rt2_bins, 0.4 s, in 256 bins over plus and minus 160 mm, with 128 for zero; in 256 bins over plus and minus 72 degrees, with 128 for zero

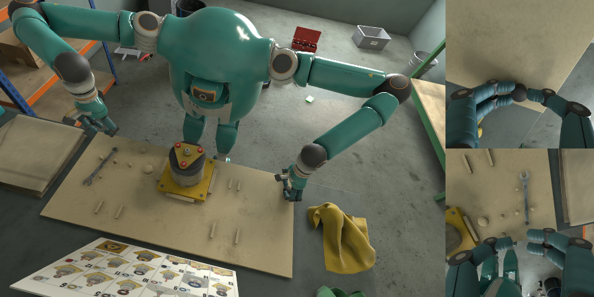R 396 -268 169, 1 0 -100, -19 -98 0, 20, tips 0 -19 129, 12 18 131, -12 18 130. L 342 374 16, -1 1 -100, -93 -36 1, 17, tips 0 18 128, 12 -15 130, -12 -17 130. Base. Camera 774 139 766, -59 -4 -81, -23 97 12

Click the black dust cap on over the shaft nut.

0 124 131 136 128 128 128 214 128 128 128 128 128 128 128 128 128 128 128 128 128 128 128 251 128 127 128 128 130 127 128 130 128 128 128 128
